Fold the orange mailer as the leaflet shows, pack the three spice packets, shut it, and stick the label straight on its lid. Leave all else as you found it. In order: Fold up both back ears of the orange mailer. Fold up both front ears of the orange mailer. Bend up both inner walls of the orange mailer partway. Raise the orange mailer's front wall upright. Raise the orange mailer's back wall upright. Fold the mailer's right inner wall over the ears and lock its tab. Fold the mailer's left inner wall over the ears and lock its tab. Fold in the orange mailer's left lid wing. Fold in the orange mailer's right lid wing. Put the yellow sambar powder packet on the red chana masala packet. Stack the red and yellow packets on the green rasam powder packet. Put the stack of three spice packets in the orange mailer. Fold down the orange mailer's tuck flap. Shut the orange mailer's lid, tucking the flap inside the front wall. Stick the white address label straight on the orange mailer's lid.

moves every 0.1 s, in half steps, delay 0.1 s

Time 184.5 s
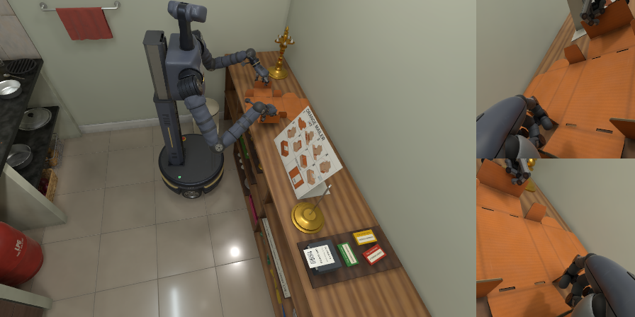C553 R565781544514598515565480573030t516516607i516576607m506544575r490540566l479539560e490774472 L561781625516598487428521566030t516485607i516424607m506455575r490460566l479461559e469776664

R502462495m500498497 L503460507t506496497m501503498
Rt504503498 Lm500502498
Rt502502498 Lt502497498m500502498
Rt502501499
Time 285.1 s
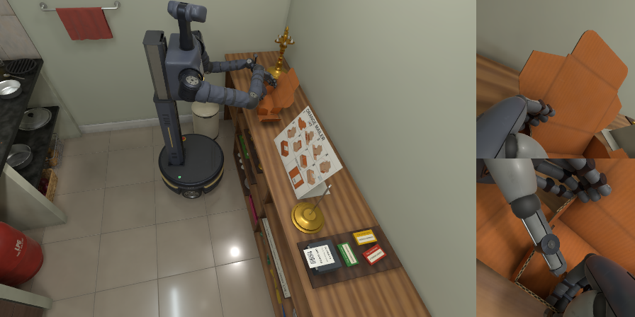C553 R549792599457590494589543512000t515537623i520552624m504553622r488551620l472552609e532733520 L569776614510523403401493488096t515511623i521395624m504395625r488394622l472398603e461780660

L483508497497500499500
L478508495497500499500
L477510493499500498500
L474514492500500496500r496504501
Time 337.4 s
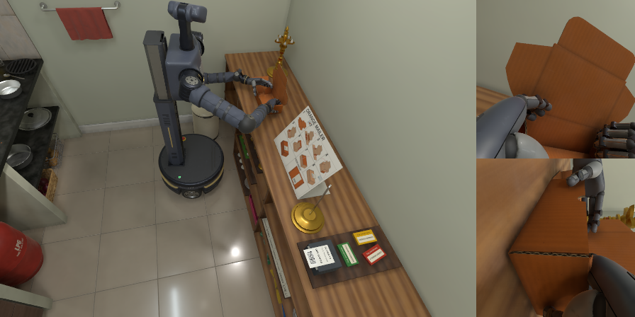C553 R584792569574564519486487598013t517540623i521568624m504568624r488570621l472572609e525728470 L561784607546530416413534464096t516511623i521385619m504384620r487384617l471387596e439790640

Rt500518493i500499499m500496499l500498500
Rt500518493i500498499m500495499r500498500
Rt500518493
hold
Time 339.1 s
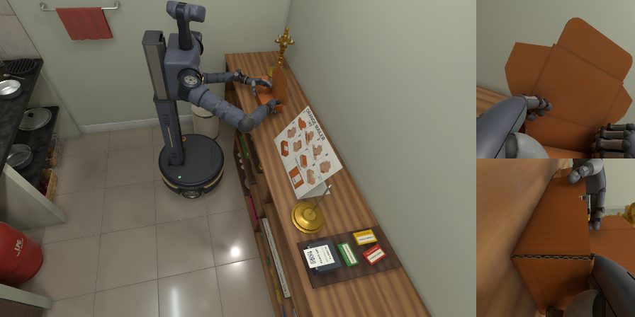C553 R584794569572567519487486598011t513541623i521569625m504566625r488568621l472570609e525729472 L560784607546530416413534464096t516512623i521385619m504384620r486384617l471387596e439789640

Rt504512496r500499500
R500548504t504514495i500499499m500498499
R500552504t504515495i500498499m500497499l500499500
R498556505r500498500
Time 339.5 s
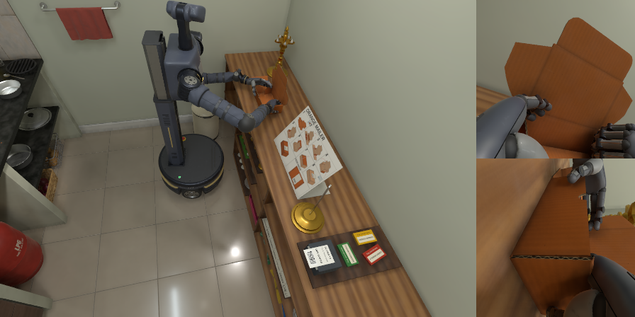C553 R584794569572567519488486598010t512542623i521568624m504566624r488568621l472570609e525729472 L560784607546530416413534464096t516511623i521385619m504384620r487384617l471387596e439789640

R498560505
hold
hold
hold
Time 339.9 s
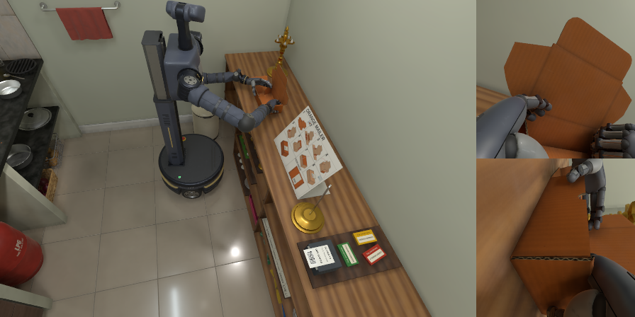C553 R584795569572567519488485598009t511542623i521567624m504566625r488568622l472570609e525729472 L560784607546530416413534464096t516511623i521385619m504384620r487384617l471387596e439789640

R500542504t506518493i500498500m501496499r500497499l501498500
R499526503t507526488i500493499m501493498r500496499
R498514505t507526487
R499502507t507527486i499493498m500491497e483538488
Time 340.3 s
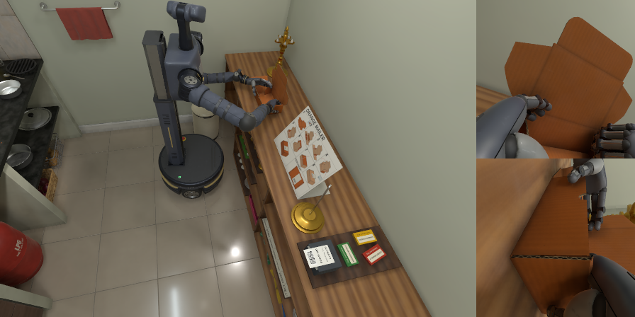C553 R584794569572567518487487598007t512543623i521564624m504566625r488568622l472570610e526727472 L561784607546530416413534464096t517512623i521385619m504384620r488385617l471387596e439790640

R499498507e486530489
R497494508t505527486r500496499
Ri500497499m500494498r500496499
Lr496502501
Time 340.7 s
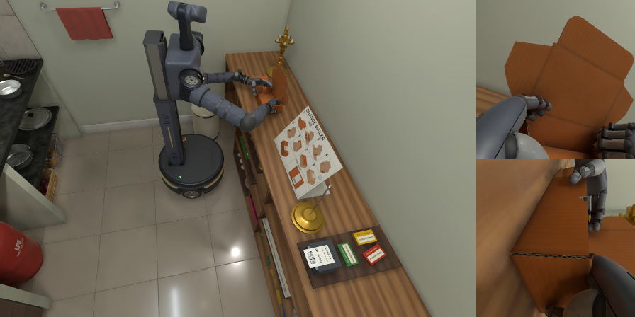C553 R584794569574565518487488598005t515543623i520562623m504564625r488567622l473569610e526727472 L561784607546530417413534464096t517512623i521385619m504384620r488385617l471387596e439790640

R496496506t503528486l499498500
L502508499497500504500
hold
Rl500497499
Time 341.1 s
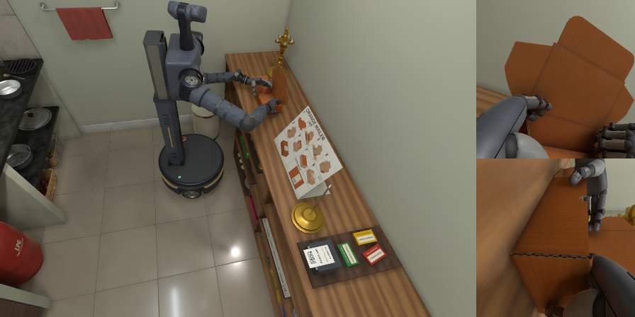C553 R584793569574565518486488598005t514543624i521562623m504564625r488567622l473569609e525727471 L561784607547530417413534464096t517512623i521385619m504384620r488385617l471387596e439789640

Rt502528485
hold
R496500506t502526487i500498500m500495498l499498500
R497510508t501523489i500499500r500497499
R496520506t500521490i500501500m500496498
R496530506t500520491m500497499l500498500
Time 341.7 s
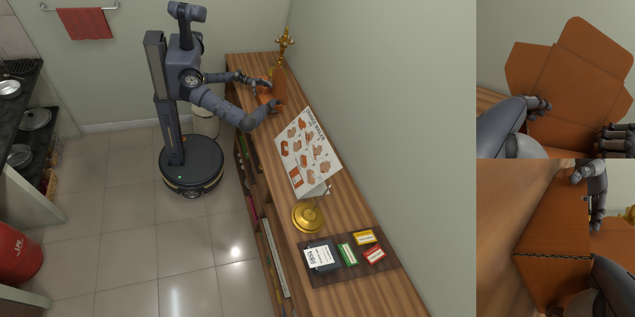C553 R584794569574565518487487598006t513543624i521563623m504564625r487567622l472569609e525728472 L561784607547530417413534464096t516511623i521385619m504384620r487385617l471387596e439789640

R498542505t504519492m500496499
R498548505i500501500 Lt499500500
R498556505t505518493 Lt500501500r497503501
R498556505r500498499 L509510500
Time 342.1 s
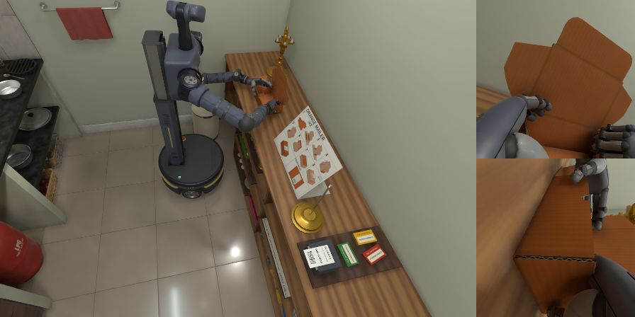C553 R584795569573566518488487598006t511543623i521564623m504564625r487567621l472569609e525729472 L560784607546530417413534464096t516512623i521385619m504384620r486384617l471387596e439789639

Rt506517493
R509508500500500500500i500501500m500497498 L509506500501500502500
Lr498502501
R509508509m500495498r501498500l501498500 Lt499501500
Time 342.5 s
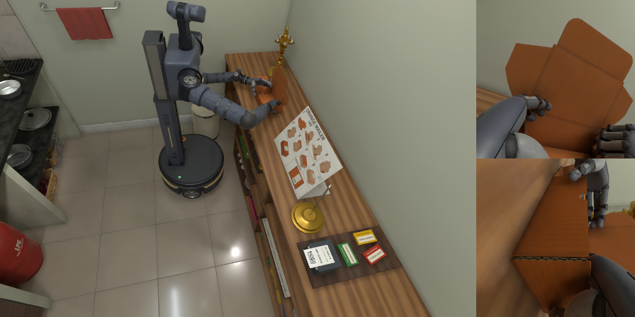C553 R586795569571569516489488599006t510544623i521564623m504565625r487568621l472570609e527725474 L561784607547530417413535464096t516512623i521385619m504384620r487384617l471387596e439790640

Rm500496499
hold
Rt504510496m500497499r500498500l500499500
Rt500502500m500499500r499500500
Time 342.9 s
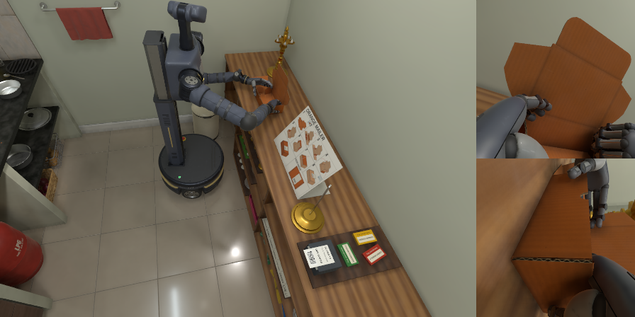C553 R586795569572567517489487599006t511544623i521565623m504565625r488569622l473571610e526727473 L561784607547530417413534464096t516513623i521385619m504384620r486384617l471387596e439790640

Rt500499500i500501500m500501500r500501500l500501500
Rt500498500i500503500m500503500r500503500l500503500
Rt500497499i500504500m500504499r500504500l500504500
Rt501491500i500508501m500507500r500507500l499506500
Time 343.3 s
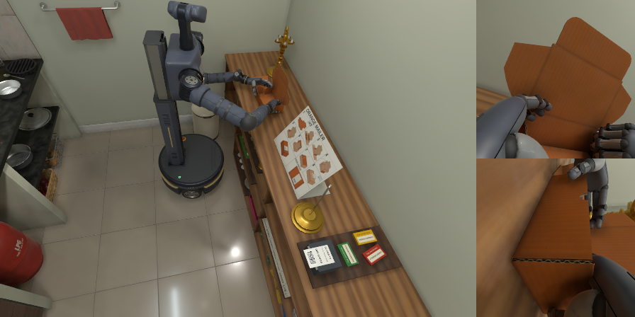C553 R586795569572567518489487598012t510540623i521567623m504568625r487571622l473573610e526727473 L561784607547530417413534464096t516513623i521385619m504384620r486384617l471387596e439789640

Rt504477500i500513502m500510500r500510500l499509500
Rt504480501m500507501r500506500l500505500
Rt503487501i500505501m500502501r500501500l500500499
Ri500499500m500498500r500496500l500496499
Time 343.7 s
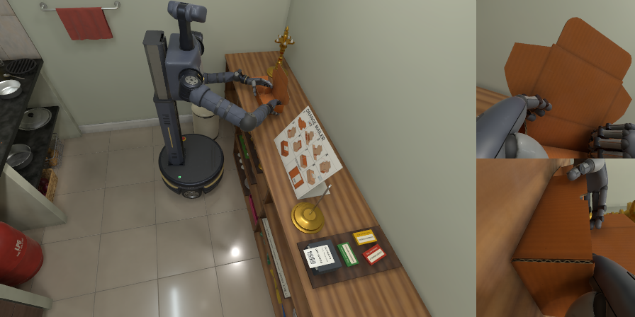C553 R585795569572567518488486598043t514520624i521579625m504576625r487579622l473580610e526727473 L561784607547530417413534464096t516513623i521385619m504384620r486384617l471387596e439789640

Rt501499500i500495500m500498500
Rt501500500l500499500
R500504500
R499494498
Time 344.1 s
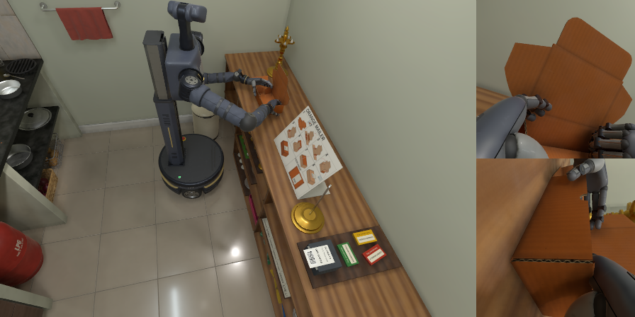C553 R585795569572567518488486598040t515519624i521575625m504574625r487575622l473577609e526727473 L561784607547530417413534464096t516513623i521385619m504384620r486384617l471387596e439789640

R499480498
R500462500
R501446502
R501436502 Lt500501499
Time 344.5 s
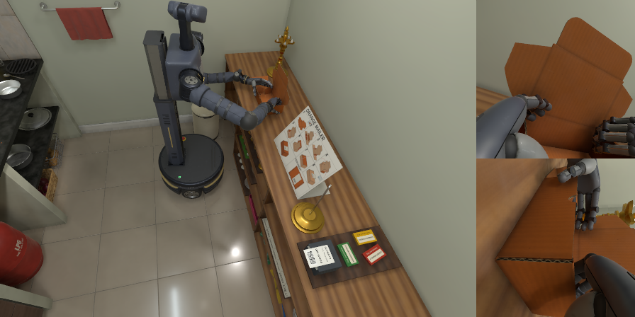C553 R585788569573566518488486598040t515519624i521574625m504574625r487575622l473577609e527721471 L561784607547530417413534464096t516513623i521385619m504384620r487384617l471387596e439790640

R502440499
R502466499
hold
hold
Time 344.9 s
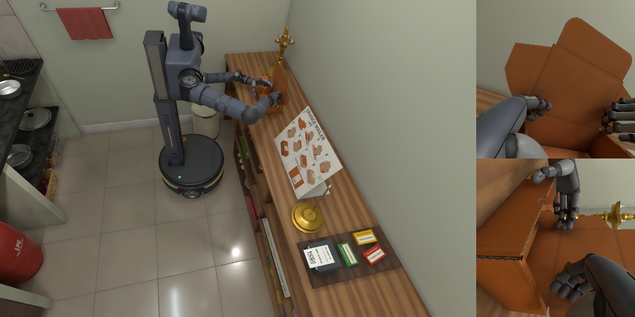C553 R585779569573566518488486598040t515519624i521574625m504574625r487575622l473577609e527713471 L561784607547530417413534464096t516514622i521385619m504384620r487384617l471387596e439789640

hold
hold
Re494522492
Re492530488
Re489534487
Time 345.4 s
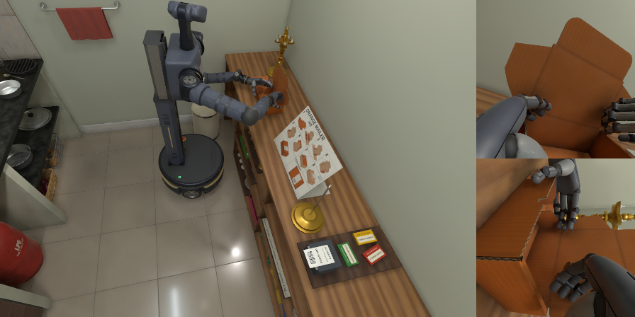C553 R585780569573566518488487598040t515519624i521574625m504574625r487575622l473577609e526717470 L561784607547530417413534464096t516514622i521385619m504384620r487384617l471387596e439790640

Re491532491
Re489536490
Re486542489
Re485544492
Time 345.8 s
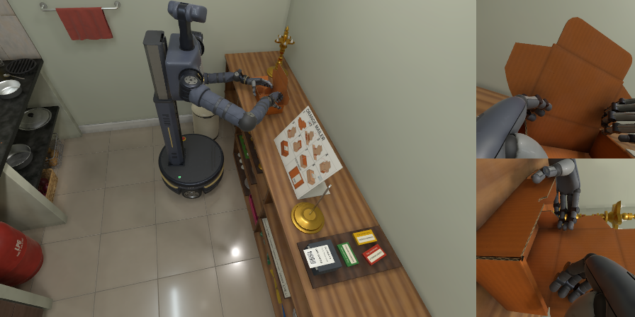C553 R585779569573566518488486598040t515519624i521574625m504574625r487575622l473577609e524724468 L561784607547530417413534464096t516514622i521385619m504384620r487385617l471387596e439789640

R500500500e487542495
Re484544494
Re481552498
Re475562499
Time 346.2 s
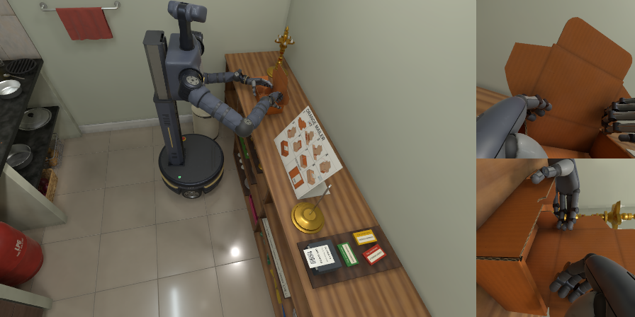C553 R585779569573566518488486598040t515519624i521574625m504574625r487575622l473577609e521734467 L561784607547530417413534464096t516514622i521385619m504384620r487385617l471387596e439789640

Re474566506
Re474566510
Re470568517
R501500502e468570522
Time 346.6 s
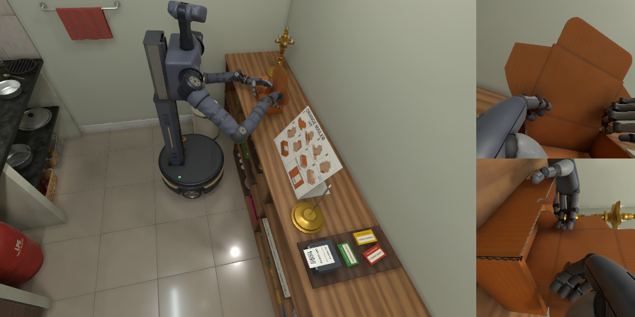C553 R585779569572567518488486598040t515519624i521574625m504574625r487575622l473577609e515748469 L561784607547530417413534464096t516514622i521385619m504384620r487385617l471387596e439789640

R502500499e469562524
Re483536515
hold
hold
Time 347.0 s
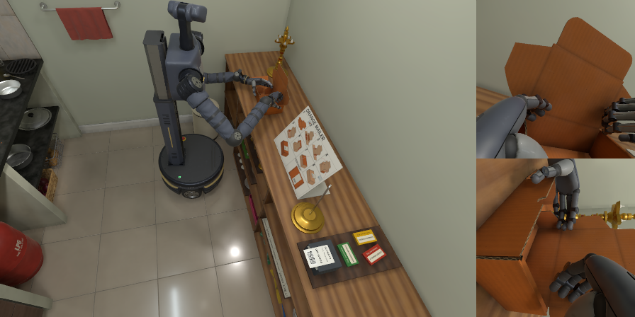C553 R585779569573566518488486598040t515519624i521574625m504574625r487575622l473577609e511757472 L561784607547530417413534464096t516514622i521385619m504384620r487385617l471387596e439789640

R499498503t500498500i500501500m500501500r500501500l500501500 Li500502501m500502501r499502501l500501501
R495478513500496509500t500497500i500502500m500502500r500502500l500503500 Lt499509496i500499499m500499499r501498498l500499499
R492462524500496518500
R487468528498502528500 L500500500t499507496r501498497
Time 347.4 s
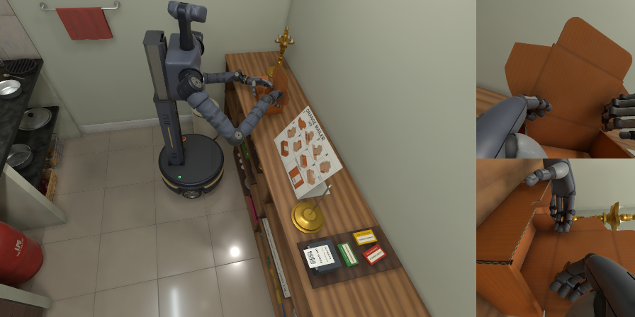C553 R584775571568571519487486598044t515517624i521576625m504576625r487577622l473579609e514754473 L561784607547530417413534464096t515520619i521385619m504384620r488383616l472387596e439789640

R482486527496510538500i500501500m500501500 L500492500r500498498
R480494523494514543500 L500486500498500501500t500501499r499499499l501500500
R477496522494516543500 L502480499r499500501l500499499
R477496522493516541500 L501476497
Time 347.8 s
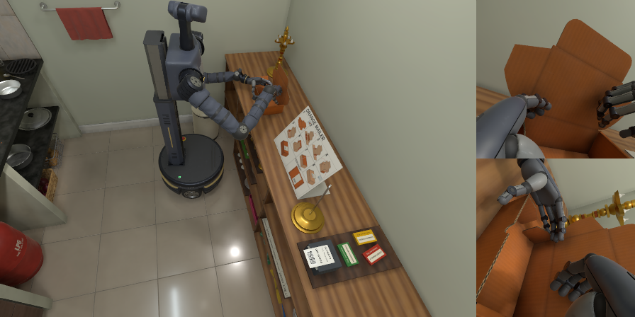C553 R579774577545588511500488599045t515517624i521577625m504577625r487577622l473580609e520751481 L561782607546530417413533464096t515523617i521384618m504383619r488382614l472387596e439789640

R479496521493516541500 L498470501
R481498520494514543500 L485452516508502503500
R483498519495514540500 L475440527517502507500
R487498515496510524500 L481458520
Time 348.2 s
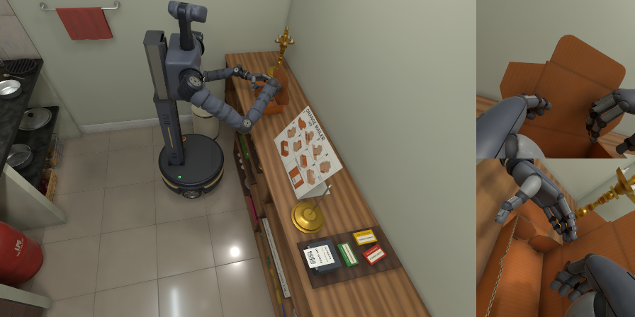C553 R574774581517599503514494599045t515517624i521577625m504577625r487577622l473580609e524748490 L558772610545536418412533466096t515523617i521384618m504383619r488382615l472388597e439788643

L493484508
hold
hold
hold
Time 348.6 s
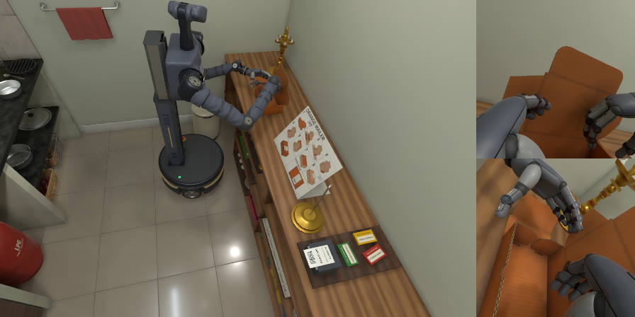C553 R573774581514599502516496599045t515517624i521577625m504577625r487577622l473580609e525747491 L558771611545538419412533467096t515523617i521384618m504383619r488382615l472388597e439788644

hold
R499500498
L499498498
hold
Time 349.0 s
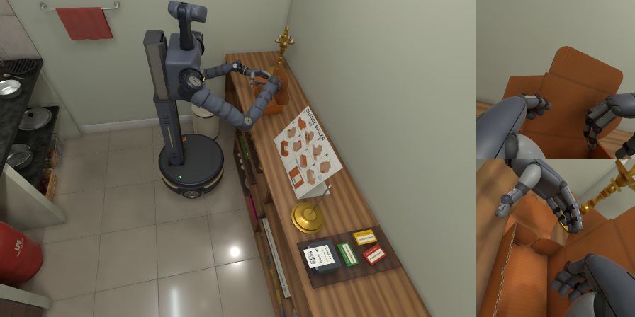C553 R573774581514599502516496599045t515517624i521577625m504577625r487577622l473580609e525747491 L557770611545538419412533467096t515523617i521384618m504383619r488382615l472388597e439788644

hold
hold
R492516511499506516500 L494494525520504508500t500492505i500509505m500508505r500509505l500513508
R486538518496510529500 L491486551539506517500t500488506i500512507m500512506r500512506l500515510
R490566520497508521500 L493484563547506519500i500512506m500512505r500512505l500513508e535470577
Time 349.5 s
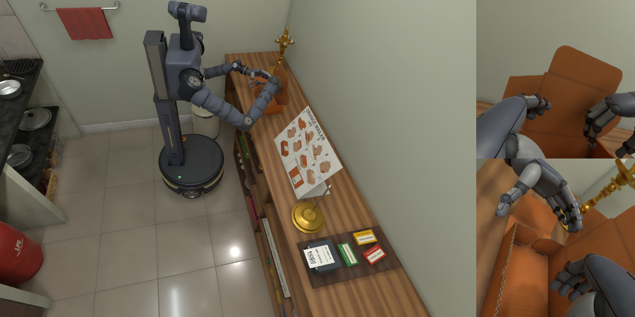C553 R571776582506600501519497598045t515517624i521577625m504577625r487577622l473580609e525748494 L557770614541547422410532472096t515520620i521388621m504387622r488386618l473396602e442786651

R494584516 L495488563546506522500t500486503i500512503m500512502r500511502l500510504
R498580510 L495488558546506522500t500489502i500510502m500511501r500511501l500509503
R498560505 L494490556545506520500t500493501i500512500m500513500r500513501l500512502
R499532503 L493490559545506520500t500499500i500512500m500512500r500513500l499510500
